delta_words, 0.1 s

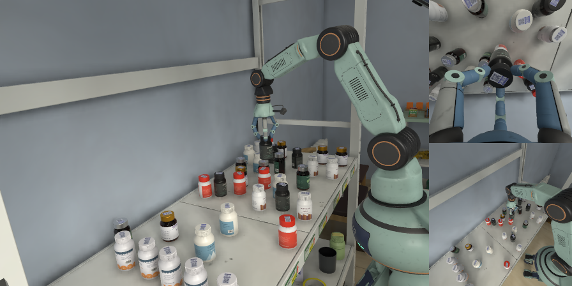R 191 356 1298, 1 100 0, -92 1 -40, 39, tips 0 -28 145, 24 14 145, -23 13 145. Base. Camera 601, -2 27 96, 100 8 0

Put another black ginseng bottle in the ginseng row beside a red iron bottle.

R left 48 up 14 near 37 ccw 5 close 15t500516493i479488489m520489490
